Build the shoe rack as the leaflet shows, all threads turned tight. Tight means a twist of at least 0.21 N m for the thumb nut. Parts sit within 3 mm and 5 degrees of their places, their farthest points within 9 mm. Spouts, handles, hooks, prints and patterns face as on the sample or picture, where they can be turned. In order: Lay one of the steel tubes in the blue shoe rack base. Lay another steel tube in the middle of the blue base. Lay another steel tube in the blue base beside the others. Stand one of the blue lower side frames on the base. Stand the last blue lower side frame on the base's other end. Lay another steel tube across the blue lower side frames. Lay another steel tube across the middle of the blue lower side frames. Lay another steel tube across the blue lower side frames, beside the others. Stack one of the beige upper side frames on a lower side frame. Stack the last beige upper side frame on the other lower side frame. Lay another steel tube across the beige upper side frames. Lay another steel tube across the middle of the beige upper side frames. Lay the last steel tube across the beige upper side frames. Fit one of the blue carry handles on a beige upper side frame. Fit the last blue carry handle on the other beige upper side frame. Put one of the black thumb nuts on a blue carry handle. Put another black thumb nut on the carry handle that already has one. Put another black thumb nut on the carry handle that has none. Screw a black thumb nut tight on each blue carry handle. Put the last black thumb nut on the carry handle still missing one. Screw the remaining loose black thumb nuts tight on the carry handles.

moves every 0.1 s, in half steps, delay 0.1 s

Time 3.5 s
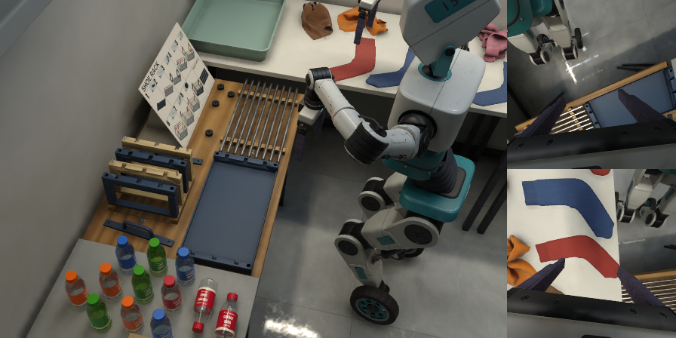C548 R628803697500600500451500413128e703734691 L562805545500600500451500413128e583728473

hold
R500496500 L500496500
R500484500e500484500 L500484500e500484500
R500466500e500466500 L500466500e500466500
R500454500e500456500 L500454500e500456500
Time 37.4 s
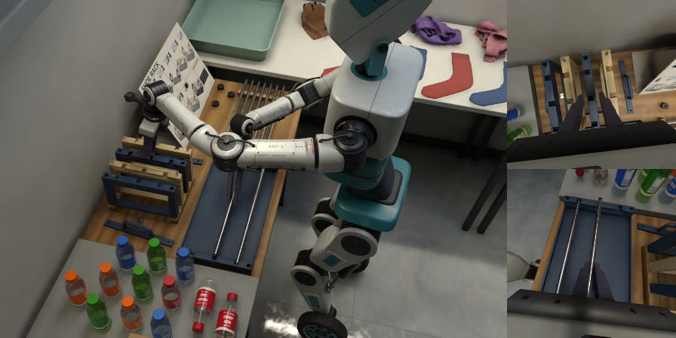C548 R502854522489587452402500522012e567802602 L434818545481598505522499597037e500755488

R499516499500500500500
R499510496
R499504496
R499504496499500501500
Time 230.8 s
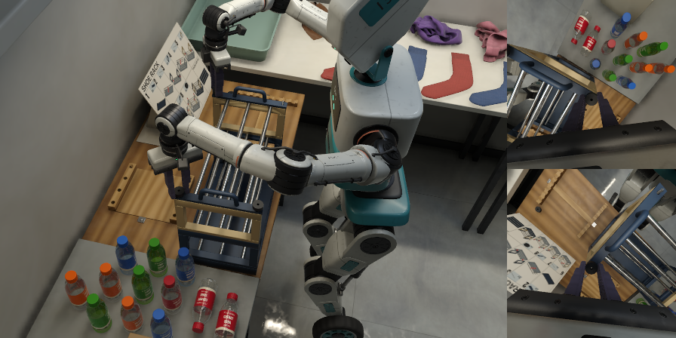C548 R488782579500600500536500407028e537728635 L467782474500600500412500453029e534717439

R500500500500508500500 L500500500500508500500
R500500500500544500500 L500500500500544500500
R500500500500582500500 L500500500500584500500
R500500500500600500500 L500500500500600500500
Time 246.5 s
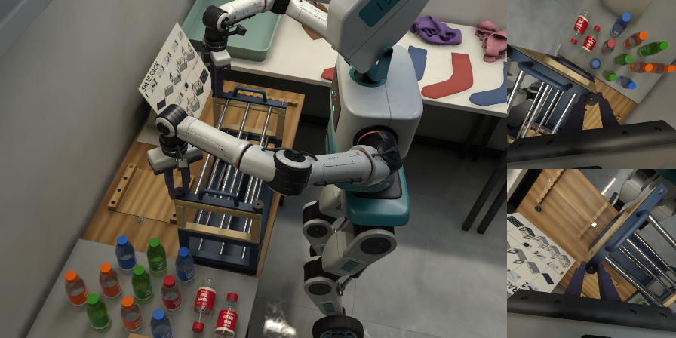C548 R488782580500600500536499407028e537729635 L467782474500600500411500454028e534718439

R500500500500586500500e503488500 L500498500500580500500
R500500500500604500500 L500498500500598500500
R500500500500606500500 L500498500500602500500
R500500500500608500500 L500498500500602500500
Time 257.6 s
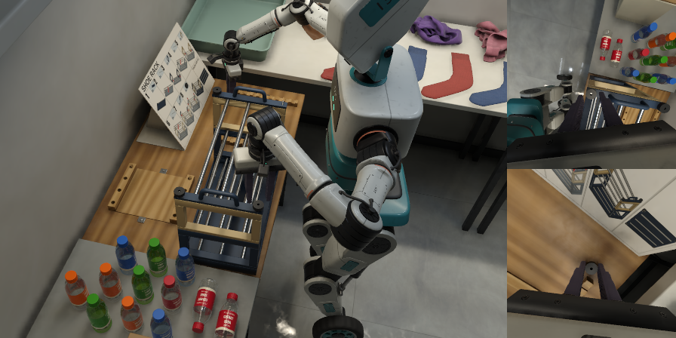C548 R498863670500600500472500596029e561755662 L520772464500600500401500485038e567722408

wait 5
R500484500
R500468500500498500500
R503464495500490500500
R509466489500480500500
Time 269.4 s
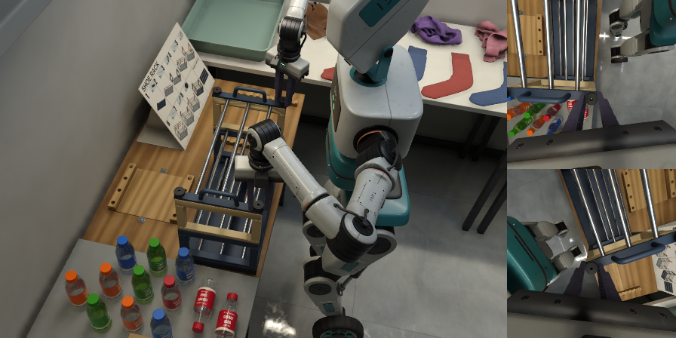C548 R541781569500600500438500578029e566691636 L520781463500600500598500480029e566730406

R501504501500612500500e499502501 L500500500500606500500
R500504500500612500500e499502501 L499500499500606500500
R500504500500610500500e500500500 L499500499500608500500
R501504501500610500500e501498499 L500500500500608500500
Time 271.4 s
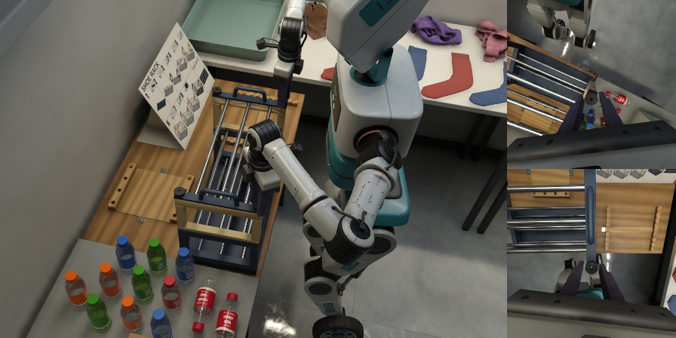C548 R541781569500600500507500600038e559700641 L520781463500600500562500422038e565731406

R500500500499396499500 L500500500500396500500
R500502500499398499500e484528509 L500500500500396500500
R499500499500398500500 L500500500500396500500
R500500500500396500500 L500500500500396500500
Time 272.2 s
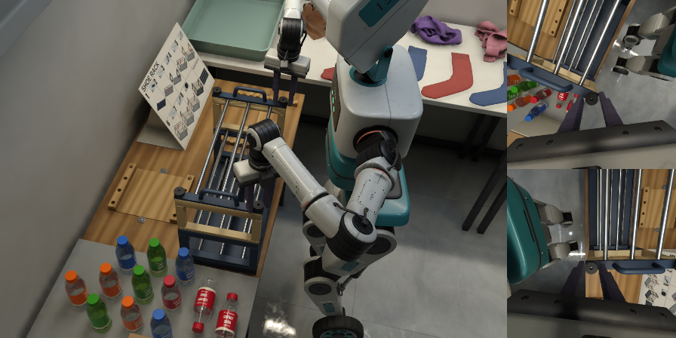C548 R541781569500600500401500516038e550713644 L520781463500600500584500555038e566729406

R500502500500398500500 L500500500500398500500
R500500500500398500500 L500500500500398500500e504494499
R500500500500396500500 L500500500499396501500
R500500500500396500500e489522499 L500500500499396501500
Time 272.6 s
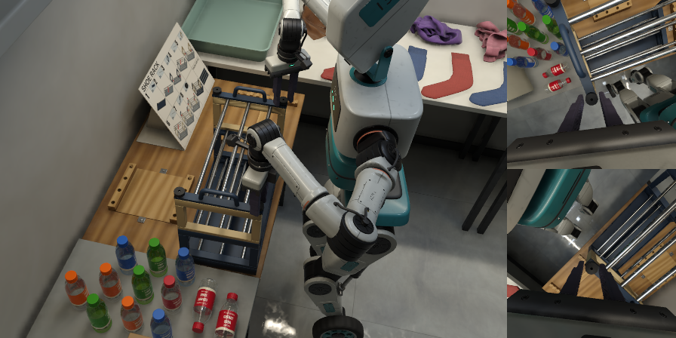C548 R541782569500600500425500434038e547718644 L520781463500600500511500599038e566728406

R500500500500396500500 L500500500500396500500e506490500
R500500500500396500500 L500500500501396501500
R500500500501396499500 L500500500500396500500
R500500500501396499500e486522494 L500500500500396500500
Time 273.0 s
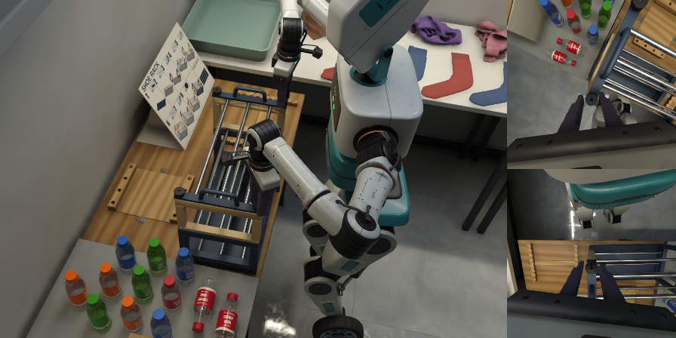C548 R541782569500600500484500401038e544724644 L520782463500600500446500584038e567727406

R500500500500396500500 L500500500500396500500
R500500500500396500500 L500500500500396500500e504490502
R500500500500398500500 L500500500500396500500
R500500500500404500500e490518495 L500500500500404500500
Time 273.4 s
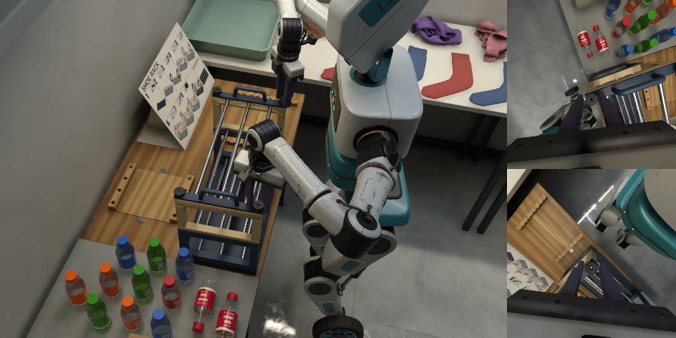C548 R541781569500600500558500419038e542729643 L520781463500600500402500520038e568725406

R500502500500440500500 L500500500500440500500
R500502500500478500500
hold
hold
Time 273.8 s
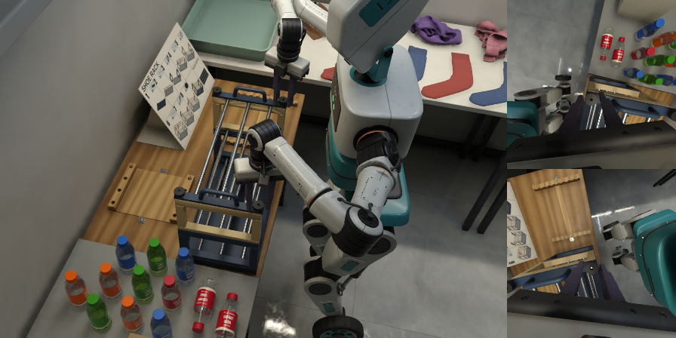C548 R541782569501600500584499445038e541731642 L520781463500600500401500484038e568725406

R501498499501502501500
R501498499501502501462 L500500500500500500462
hold
hold
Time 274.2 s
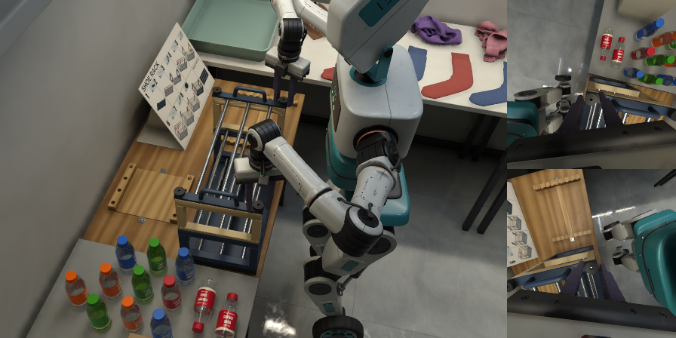C548 R541781569500600500583500445038e541730642 L520781463500600500401500484038e568725406

hold
hold
hold
R500500500500506500500 L500500500500506500500
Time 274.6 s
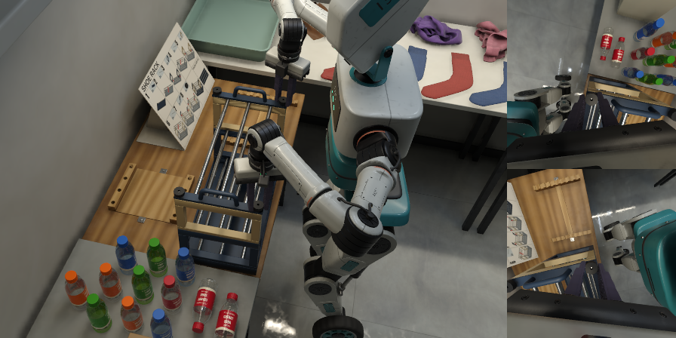C548 R541781569500600500583500445029e541730642 L520781463500600500401500484029e568725406

R500500500499542501500 L500500500500544500500
R500500500499582501500 L500500500500584500500
R500500500500598500500e512474505 L500500500500602500500
R500500500500602500500 L500500500500604500500e499500501
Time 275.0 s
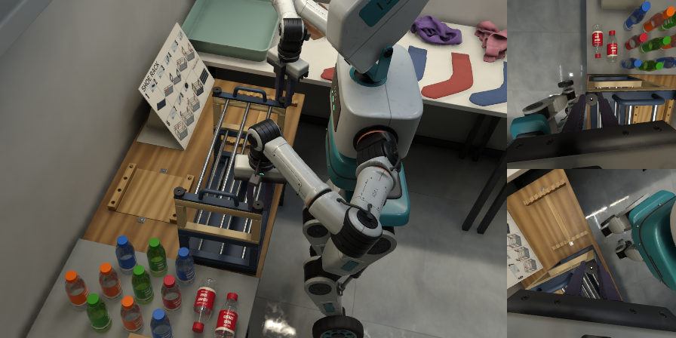C548 R541781569500600500546500411029e543727643 L520781463500600500407500536029e567726406

R500500500500602500500 L500500500500606500500
R500500500499602501500 L500500500500606500500
R500500500499602501500e514476504 L500500500500606500500
R500500500500602500500 L501500499500604500500
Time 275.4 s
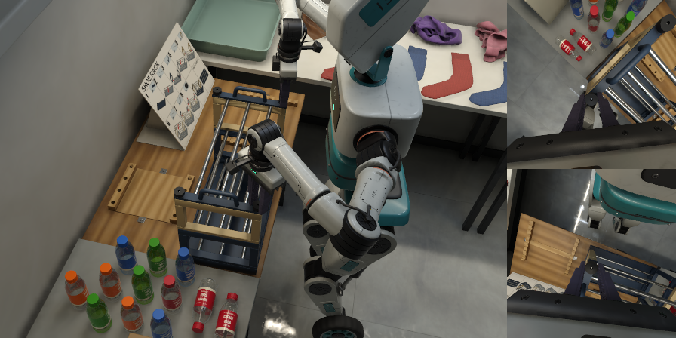C548 R541781569500600500471500404029e545722643 L520781463500600500460500592029e567727406

R500500500500602500500 L501500499500604500500
R500500500499602501500e515474502 L500500500499606499500e499500501
R500500500499602501500 L500500500499606501500
R500500500499602501500 L500500500499606501500
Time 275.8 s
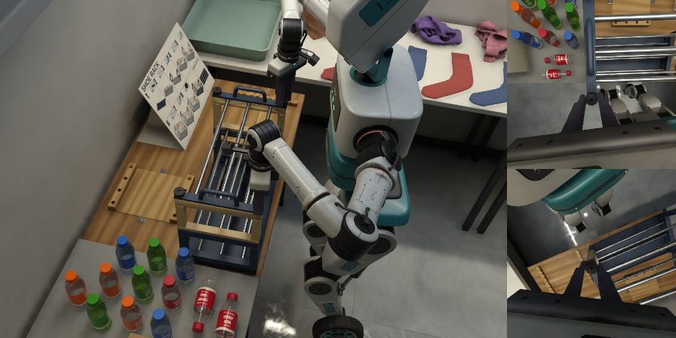C548 R541781569500600500418500443029e548716644 L520782463500600500528500596029e567728406

R501500499500602500500e516472499 L500500500500606500500
R500500500499602501500 L499500499500604500500
R500500500499602501500 L499500499500604500500
R500500500499602501500e519472497 L500500500499606501500e499500501
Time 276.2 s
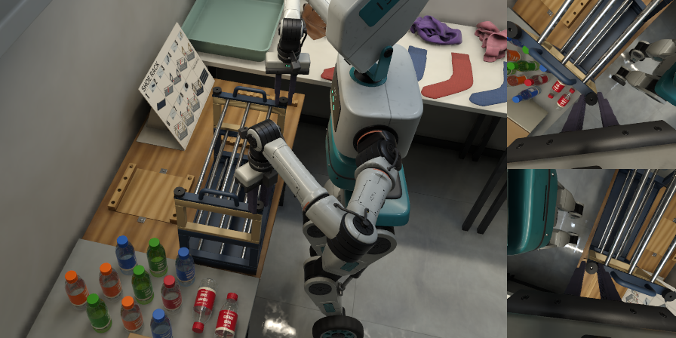C548 R541782569500600500401500517029e551711644 L520782463500600501588500547029e566730406

R500500500500602500500 L500500500499606501500
R500500500500602500500 L500500500500606500500
R500500500501602501500 L499500499500604500500
R500500500501602501500e522468491 L500500500499604501500e500500500
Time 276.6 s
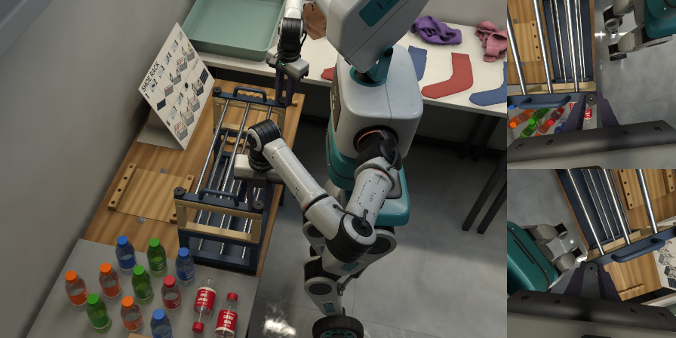C548 R541782569500600500449500586029e555705642 L520782463500600500592500461029e565731406

R500500500500602500500 L500500500499606501500
R500500500500602500500 L500500500499606501500
R500500500500602500500e522466488 L500500500500606500500
R500500500501602501500 L500502500500606500500
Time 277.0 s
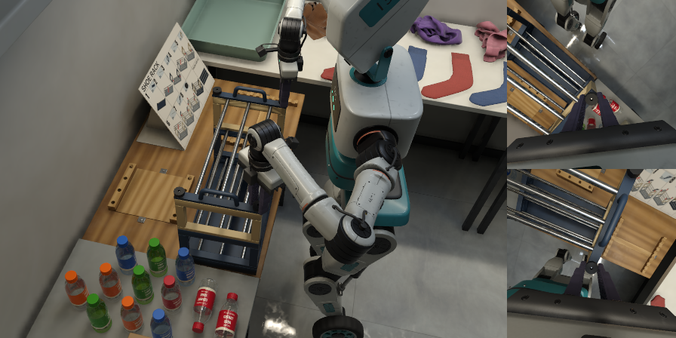C548 R541782569500600500514500599029e560699640 L520782463500600500545500411029e565732406

R500500500501602501500 L500502500500604500500
R500500500500602500500 L500502500500604500500e500502500
R500500500500602500500 L500502500500606500500
R500500500500594500510e530468479 L500502500500598500510
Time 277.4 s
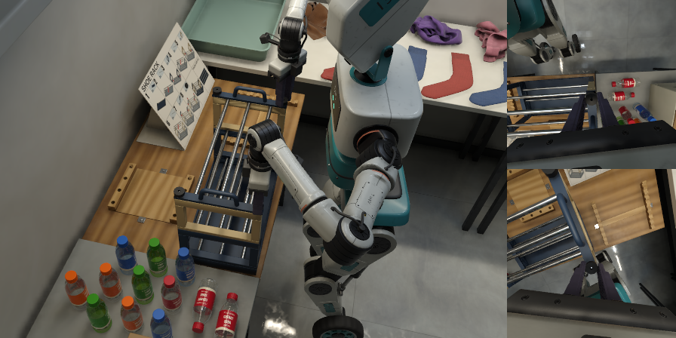C548 R541782569500600500579500561029e565692637 L520782463500600500468500405029e565733406

R500500500500558500509 L500502500500562500509
R500500500500520500500
hold
L500500500
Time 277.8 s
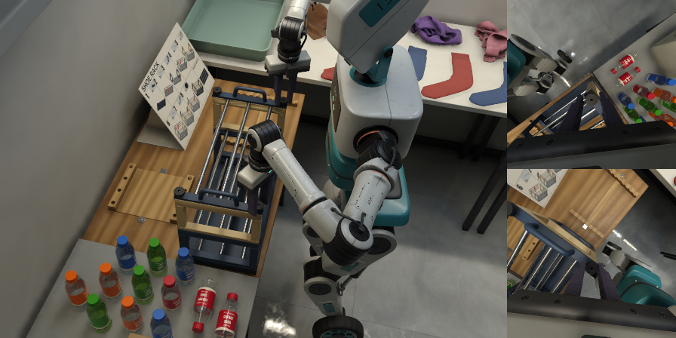C548 R541782569500600500596500529038e568689635 L520782463500600500436500423038e565733406

L500500500500500500500
R500500500500492500500 L500500500500494500500
R500500500500456500500 L500498500500456500500
R500500500500418500500 L500498500500416500500e501492501
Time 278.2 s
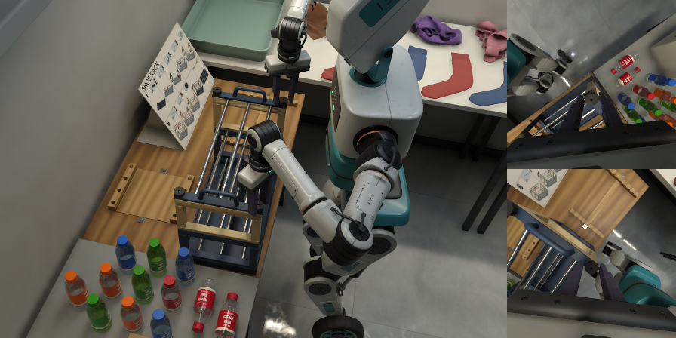C548 R541782569500600500594500535038e566691636 L520782463500600500441500420038e565733406

R500502500500400500500 L500498500500400500500
R500500500500398500500 L500500500500398500500
R500500500500396500500 L500500500500396500500
R500500500500396500500e479528513 L500500500500396500500e503490500
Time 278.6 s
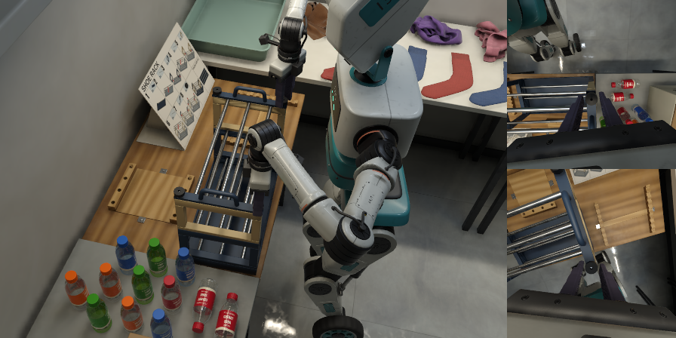C548 R541782569500600500545500589038e560698640 L520782463500600500511500401038e565732406

R500500500500396500500 L500500500500396500500
R500500500500398500500 L500500500500396500500
R499502501500398500500 L500500500500396500500
R500502500500396500500e484524506 L500500500500396500500e504494499
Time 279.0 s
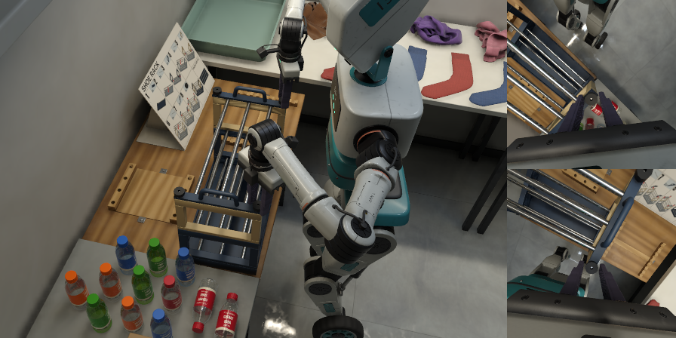C548 R541782569500600500469500595038e555705642 L520782463500600500578500438038e565731406

R500500500500396500500 L500500500501396501500
R500498500500396500500 L500500500501396501500
R500500500500396500500 L500500500500396500500
R500502500500396500500e484522501 L500500500500396500500e504492502
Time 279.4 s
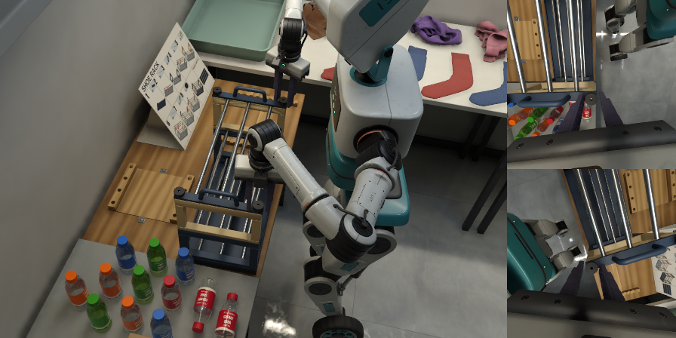C548 R541782569500600500407500536038e552711644 L520782463500600500598500521038e566730406

R500500500500398500500 L500500500500396500500
R500500500500398500500 L500500500500396500500
R500500500500396500500 L500500500500396500500
R500500500503396500500e487520498 L500500500500398500500e504490499
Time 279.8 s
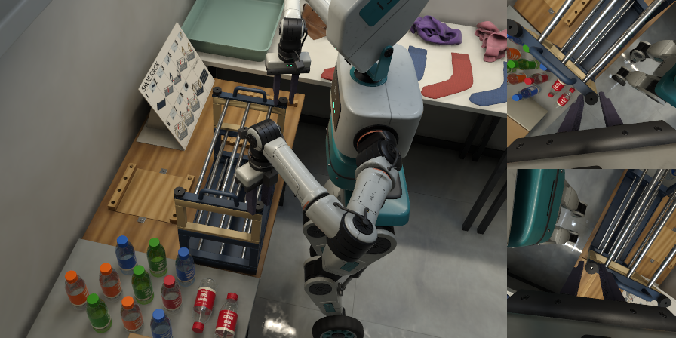C548 R541782569500600500405500469038e548717644 L520782463500600500562500578038e566729406

R500500500503396500500 L500500500500398500500
R501500499500396500500 L500500500501396501500
R500500500500396500500e489524499 L500500500500396500500
R500500500500396500500 L500500500500396500500
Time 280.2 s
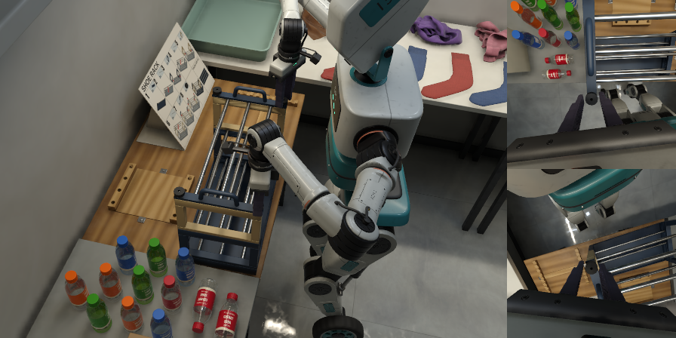C548 R541782569499600500464500407038e546722644 L520782463500600500479500598038e567728406

R500500500501396499500 L500500500500396500500e504488502
R500502500501398499500 L500500500500396500500
R500500500500398500500e490520498 L500500500500396500500
R500500500501396501500 L500500500500396500500
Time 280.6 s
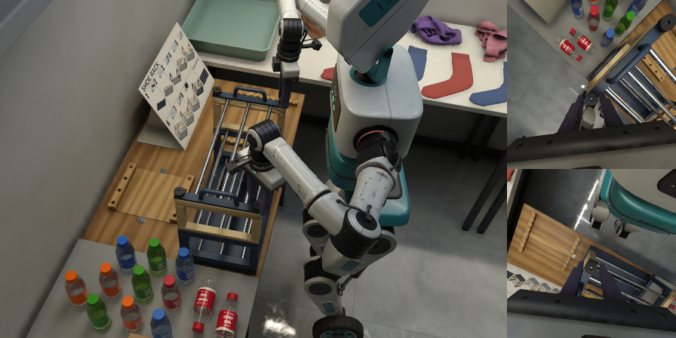C548 R542782569500600500531500405038e543727643 L520782463500600500422500562038e568726406

R500500500501396501500 L500500500500396500500
R500500500500404500500e490522495 L500500500500404500500
R500500500500440500500 L500500500500440500500
R500500500500478500500
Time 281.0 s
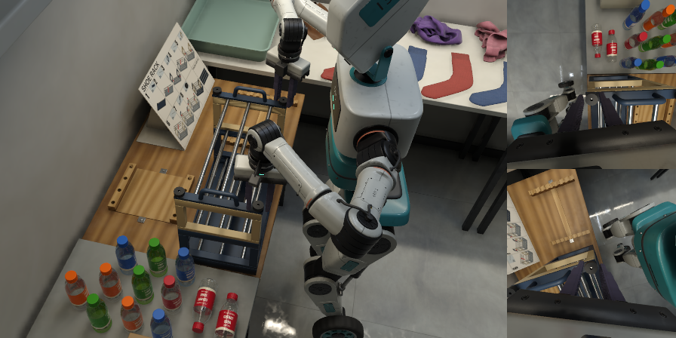C548 R541782569500600500586500449038e541731642 L520782463500600500400500495038e568726406

hold
L499500499500500500500
R500500500500502500462 L500500500500500500462
L500500500
